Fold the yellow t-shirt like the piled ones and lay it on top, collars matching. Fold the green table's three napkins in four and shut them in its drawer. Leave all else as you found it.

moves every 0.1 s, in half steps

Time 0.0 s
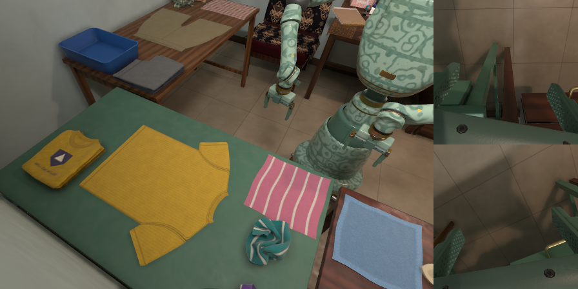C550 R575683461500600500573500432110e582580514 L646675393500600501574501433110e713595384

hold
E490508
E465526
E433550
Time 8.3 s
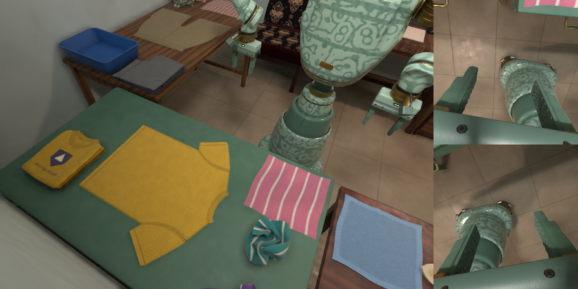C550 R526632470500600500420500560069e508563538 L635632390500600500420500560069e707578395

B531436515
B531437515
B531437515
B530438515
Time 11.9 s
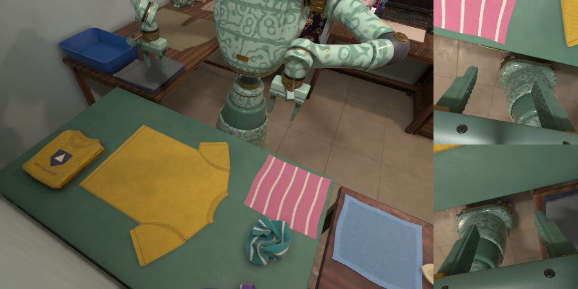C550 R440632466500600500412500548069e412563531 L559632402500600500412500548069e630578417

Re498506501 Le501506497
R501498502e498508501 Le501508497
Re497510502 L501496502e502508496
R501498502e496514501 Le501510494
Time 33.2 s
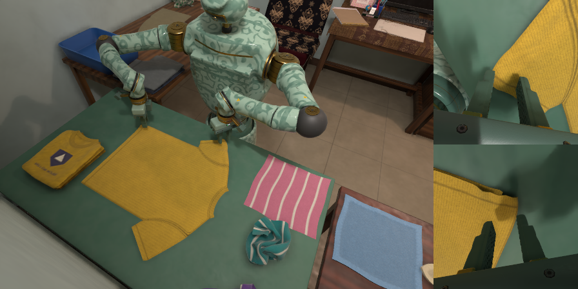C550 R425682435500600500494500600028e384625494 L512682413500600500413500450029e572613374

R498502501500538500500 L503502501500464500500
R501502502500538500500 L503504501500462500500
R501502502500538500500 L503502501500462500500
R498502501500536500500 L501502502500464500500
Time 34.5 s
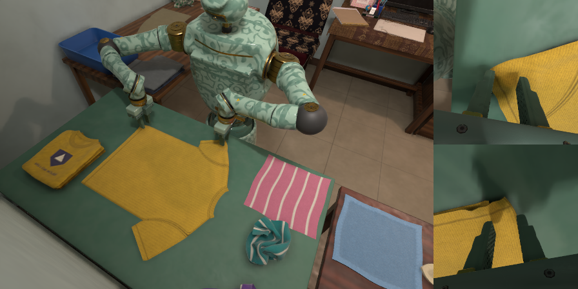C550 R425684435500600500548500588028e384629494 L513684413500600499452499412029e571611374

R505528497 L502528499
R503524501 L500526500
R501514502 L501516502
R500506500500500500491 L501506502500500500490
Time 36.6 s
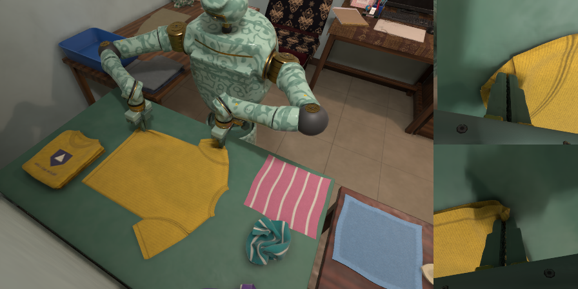C550 R423687431501600501548499588003e385630492 L510683408500600501452501412002e572610374

R496482493502500499500 L489456476502500499500
R495482492504500499500 L487456473502500499500
R496482491504500499500 L483458471503500498500
R494482487503500498500 L481458464503500498500
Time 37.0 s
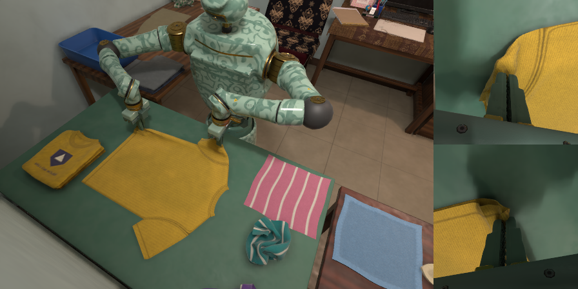C550 R422683429502600503548496588003e385628489 L507674402501600502452503412002e573604375

R492482488503500498500 L479460461503500498500
R491482487505500497500 L477462458503500498500
R493486486505500497500 L475466454503500498500
R492488484506500498500 L473470451503500498500
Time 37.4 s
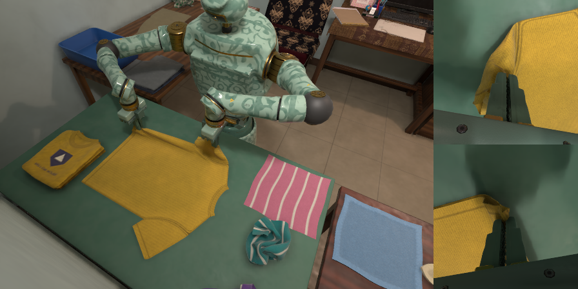C550 R421680426504600506547492588003e386626487 L502666393503600505452506412002e571601376

R492488484506500498500 L473474448503500498500
R492490484505500497500 L472482447503500498500
R491494482505500497500 L471488445505500497500
R488496482506500498500 L471496445505500497500
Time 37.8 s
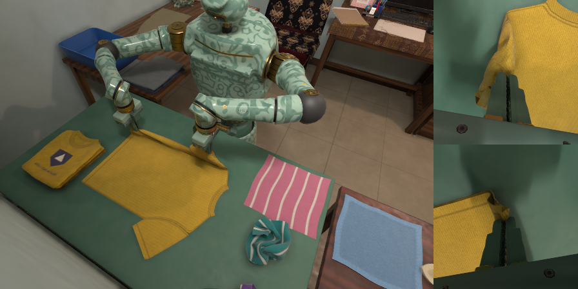C550 R419678423506599511547488587003e387625483 L496662382505599509452510413002e565600376

R491498482508500497500 L471500445503500498500
R492500484505500497500 L472508447503500498500
R492502484505500497500 L470514448503500498500
R490506485505500497500 L471522449503500498500
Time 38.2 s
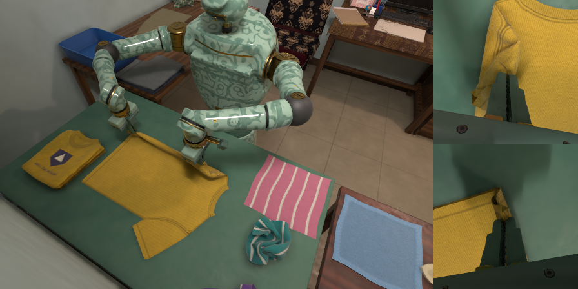C550 R417678419509598515547482587003e388624478 L489663370507599513452515413002e557603376

R492508484505500497500 L475526452
R493510486504500499500 L477530458502500499500
R492510488504500499500 L478532459502500499500
R493512490503500498500 L481538464502500499500
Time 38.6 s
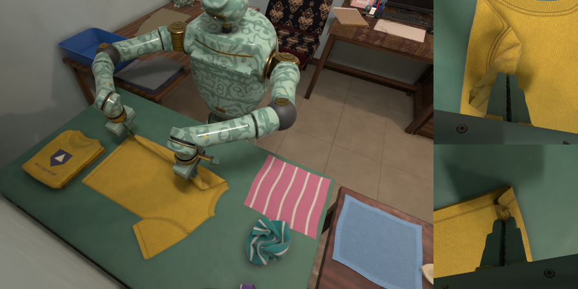C550 R415680416510598519547478586003e390624474 L484669360509598515453518414002e548609377

R495512492503500498500 L484540468502500499500
R497512492 L484540472502500499500
R497514492502500499500 L486538476
R496514493502500499500 L490538481500500500500
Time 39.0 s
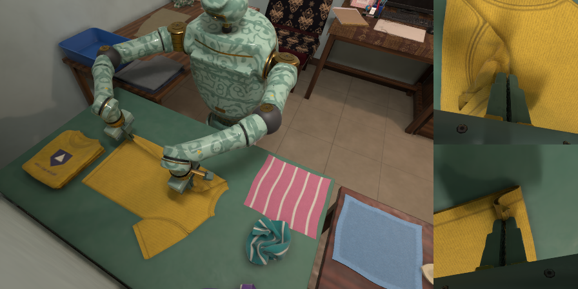C550 R414683413512597521546476585003e392626472 L481677354509598517453520414002e539616379

R497512495502500499500 L492536484
R498512497502500499500 L493534486500500500500
R499510498 L493530490
R500506500 L497518495499500498500
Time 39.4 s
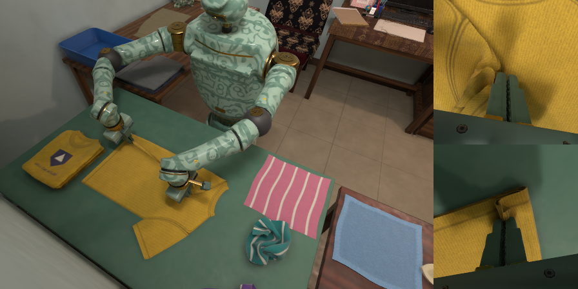C550 R413686412513597522546474585003e393627471 L479685351510598518453521414002e534622381

hold
hold
hold
hold
hold
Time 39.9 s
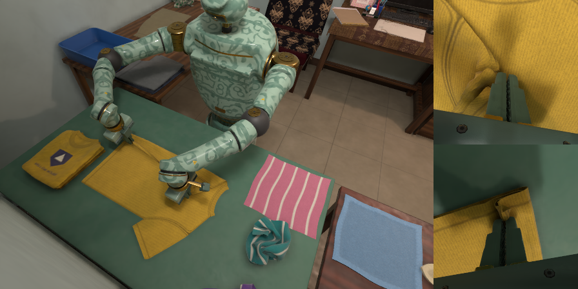C550 R413686412513597522546475585003e393627471 L479686351510598518453520414002e533622381

hold
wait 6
R499498498502500499511 L499500498500500500512
R499498496500500500522 L498500497500500500523
R497498492495500503500 L496500493497500502500
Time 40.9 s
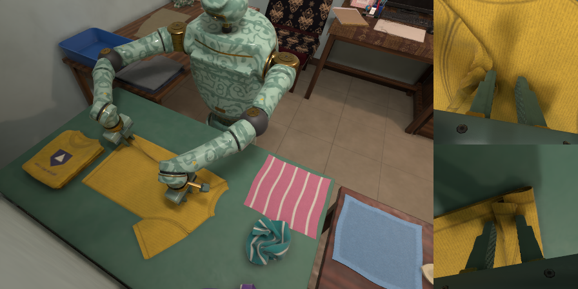C550 R413686412513597522546475585025e393627470 L478686350510598518453520414025e532623382

R496498491490500507500 L493498490492500505500
R492500484486500507500 L492498484488500508500
R488502479482500509500 L488500479486500507500
R486502476481500510500 L488500474484500508500
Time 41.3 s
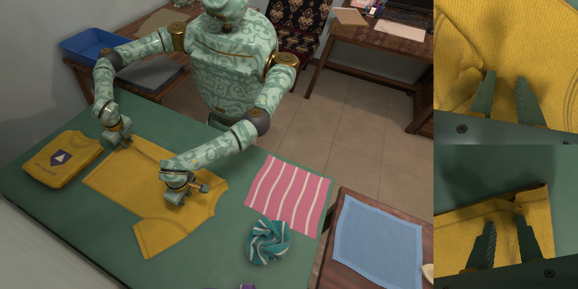C550 R411686408507599511547487587025e392628471 L476686346505599509452510413025e533622381

R485500474481500510500 L487500473484500508500
R486498471484500508500 L486498471487500509500
R486496471486500507500 L484498472490500507500
R488490474 L486490476
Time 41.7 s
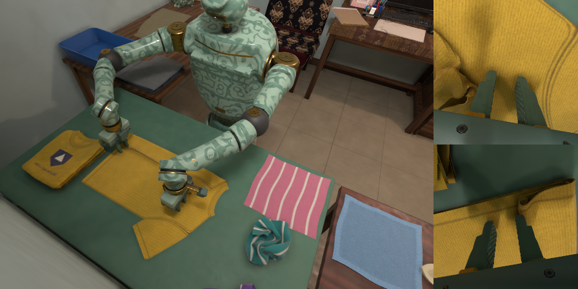C550 R407686402501600500548499588025e392628472 L473686340500600500452500412025e532623382

R490480481497500502503 L488480482498500501503
R491464487 L492464488
R496456493 L496456493
R499468498 L499466498
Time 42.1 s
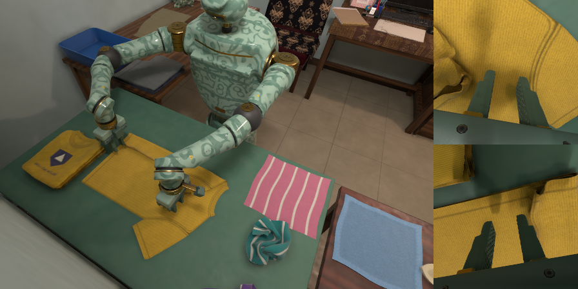C550 R406679399500600499548500588028e393625470 L472679337500600500452500412028e527620385

R501488502
hold
L502500499
hold
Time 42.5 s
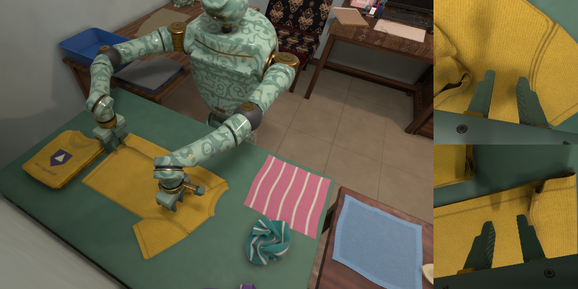C550 R406678399500600500548500588028e393624470 L472678337500600500452500412028e527620385

hold
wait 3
R501496502 L501496502
hold
L501498502
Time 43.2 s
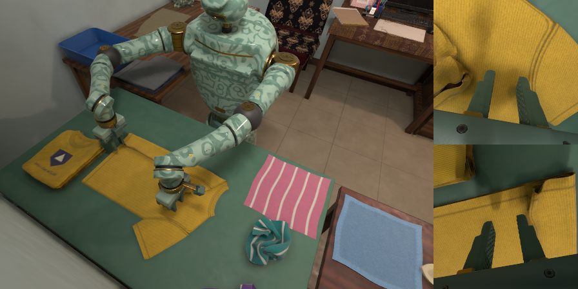C550 R406678399500600500548500588028e393624470 L472678338500600500452500412028e527620384

hold
hold
L503486508500496500500
L504476514500490500503
L509478521498478501500e537474480
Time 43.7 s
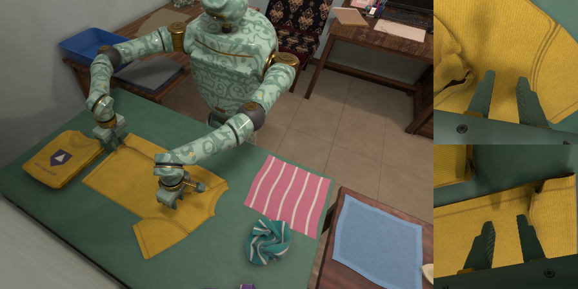C550 R406678399501600500548500588028e393624470 L472676339500600500455500411031e530618383

L511488528498470501500e545474478
L518496538500466500500e550478477
L518502546502464499505e548482483
L520504549500464500500e546480486
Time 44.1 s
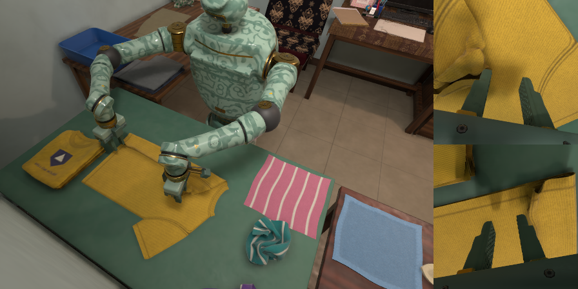C550 R406678399501600500548500588028e393624470 L475675346500600499477499403036e540613379

L522508555500464500500
L522510555501464502500
L522516555503464501504
L521516551503464501500
